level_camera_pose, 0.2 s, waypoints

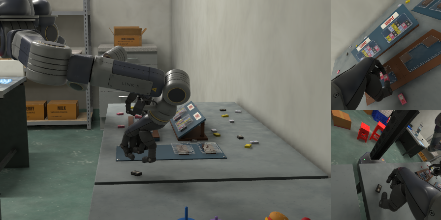R -69 375 1213, 0 100 0, -75 0 66, 17, tips 17 24 106, 17 69 108, 6 43 75, -10 40 66, -21 39 60. L -100 370 1756, -15 99 -2, -99 -15 -8, 11, tips 18 -29 107, 18 -64 108, 6 -44 64, -10 -42 58, -22 -42 52. Base. Camera 407, 0 19 98, 100 0 0
R483594553500600500425500566017t500500500i500500500m500500500r500500500l500500500 L475592689485599498401485492011t500500500i500500500m500500500r500500500l500500500 B500500500

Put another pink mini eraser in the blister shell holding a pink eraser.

Ri500500499m500501500 L475593687484599498402484492000t500498498i500504498r500501501l501501500
